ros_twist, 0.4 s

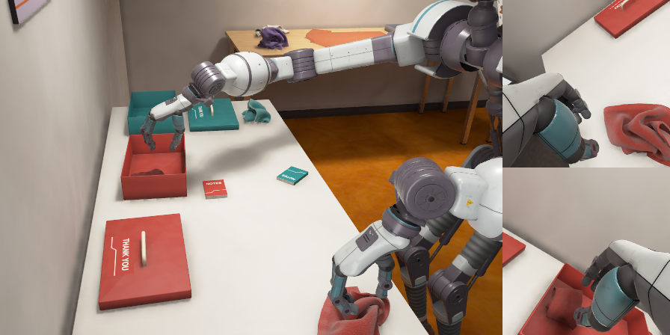R 965 -321 160, 16 -3 -99, 97 -16 17, 41, tips 21 27 153, 30 88 155, 6 88 155. L 715 470 166, -25 3 -97, -96 14 25, 41, tips 22 -27 153, 29 -89 155, 6 -89 154. Base. Camera 1150 1022 789, -30 -83 -47, -94 33 2

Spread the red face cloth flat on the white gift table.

right_twist: {linear: {x: -0.085, y: 0.118, z: 0.007}, angular: {x: -0.01, y: 0.05, z: 0.06}}
right_gripper: {position: 0.041}
right_thumb: {thumb_x: 0.000, thumb_y: 0.000, thumb_z: 0.000}
right_index: {index_x: 0.000, index_y: 0.000, index_z: 0.000}
right_middle: {middle_x: 0.000, middle_y: 0.000, middle_z: 0.000}
left_twist: {linear: {x: 0.000, y: 0.000, z: 0.000}, angular: {x: 0.00, y: 0.00, z: 0.00}}
left_gripper: {position: 0.041}
left_thumb: {thumb_x: 0.000, thumb_y: 0.000, thumb_z: 0.000}
left_index: {index_x: 0.000, index_y: 0.000, index_z: 0.000}
left_middle: {middle_x: 0.000, middle_y: 0.000, middle_z: 0.000}
cmd_vel: {linear: {x: 0.000, y: 0.000}, angular: {z: 0.000}}
